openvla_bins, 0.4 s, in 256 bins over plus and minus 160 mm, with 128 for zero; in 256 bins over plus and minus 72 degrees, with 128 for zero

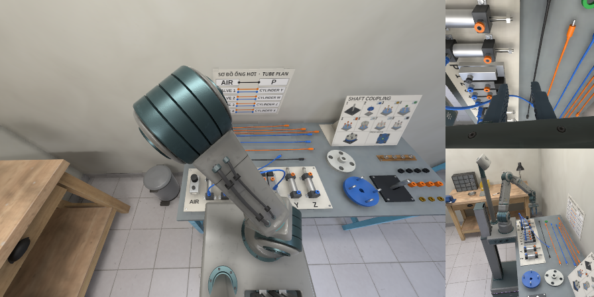R -37 14 698, 45 48 75, -11 -80 58, 30. Base. Head 0 54. Camera 759, 0 -58 -81

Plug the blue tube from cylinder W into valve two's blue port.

164 103 147 124 90 87 77 128 128 128 128 128
